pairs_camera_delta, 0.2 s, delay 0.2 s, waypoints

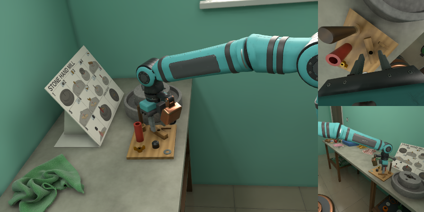R -3 74 1211, 10 85 51, 76 -40 51, 40. Camera 736, -10 -85 -51

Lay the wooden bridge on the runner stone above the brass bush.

position x=+1 y=+12 z=+7
